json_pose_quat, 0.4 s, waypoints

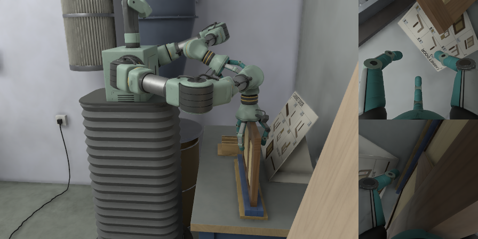R 498 -224 180, 3 0 -100, -100 0 -3, 88, tips 0 -52 147, 45 26 147, -45 26 147. L 484 -25 381, 86 -13 -50, -47 19 -86, 76, tips 0 46 146, 39 -23 146, -40 -23 146. Base. Camera 383 -1264 600, -13 94 -31, 99 13 -2
{"right": {"position": [0.498, -0.224, 0.180], "rotation": [0.011, -0.706, 0.708, -0.008], "gripper": 0.088, "thumb": [0.000, -0.052, 0.147], "index": [0.045, 0.026, 0.147], "middle": [-0.045, 0.026, 0.147]}, "left": {"position": [0.484, -0.025, 0.381], "rotation": [0.347, -0.525, 0.689, -0.360], "gripper": 0.076, "thumb": [0.000, 0.046, 0.146], "index": [0.039, -0.023, 0.146], "middle": [-0.040, -0.023, 0.146]}, "base": [0.000, 0.000, 0.000]}

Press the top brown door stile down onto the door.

{"right": {"position": [0.496, -0.225, 0.191], "rotation": [-0.003, -0.705, 0.709, 0.000], "index": [0.046, 0.026, 0.147]}, "left": {"position": [0.487, -0.026, 0.380], "rotation": [0.346, -0.525, 0.690, -0.359], "index": [0.040, -0.023, 0.146]}}
